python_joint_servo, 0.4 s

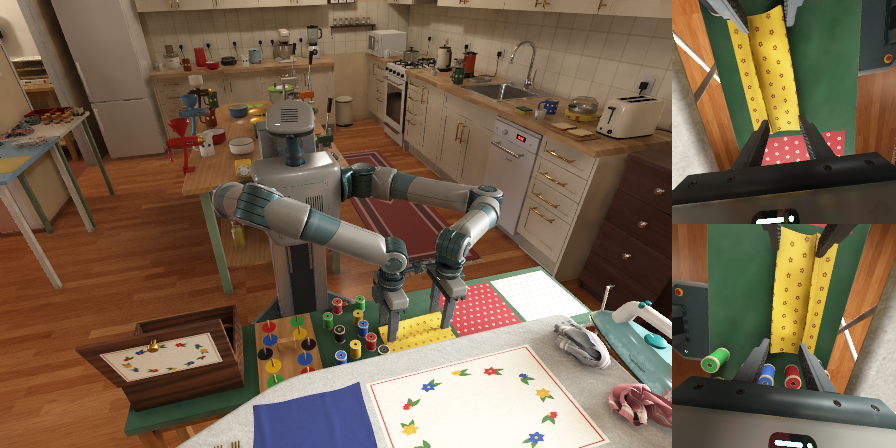R joints 116 -7 -120 79 -56 66 -17, 584 136 830, 0 0 -100, 100 -2 0, 54. L joints 90 51 -82 106 92 -97 -36, 586 298 828, -1 0 -100, -100 2 1, 54. Torso joints 526. Base. Camera 1229 -177 1633, -81 22 -54, 28 96 -3
right.servo_j([2.026, -0.129, -2.096, 1.383, -0.969, 1.146, -0.292])
right.gripper.move(0.054)
left.servo_j([1.570, 0.889, -1.435, 1.848, 1.609, -1.701, -0.628])
left.gripper.move(0.054)
torso.move(0.526)
base.move(0.000, 0.000, 0.000)

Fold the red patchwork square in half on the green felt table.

right.servo_j([2.030, -0.130, -2.078, 1.321, -0.951, 1.198, -0.336])
right.gripper.move(0.059)
left.servo_j([1.598, 0.865, -1.423, 1.799, 1.622, -1.731, -0.649])
left.gripper.move(0.059)
